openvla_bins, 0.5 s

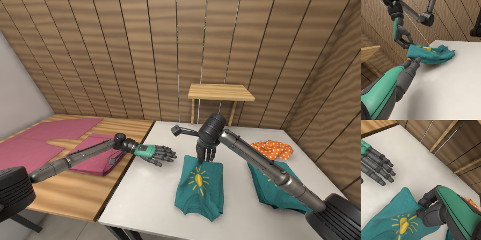R 82 167 485, -2 94 35, 15 -34 93, 0, tips 16 45 122, 21 58 126, 4 53 126, -13 48 122, -28 50 109. L -109 227 595, 47 78 41, -87 33 37, 30, tips 55 -104 75, 27 -144 97, 4 -153 102, -18 -144 97, -40 -123 85. Base. Camera 1342, -2 -84 -54

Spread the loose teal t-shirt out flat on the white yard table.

128 99 91 154 130 125 0 128 128 128 128 128 128 128 128 128 128 128 128 128 128 128 128 128 128 128 128 128 80 128 128 128 128 128 128 128 128 128 128 128 128 128 128 128 128 128 128
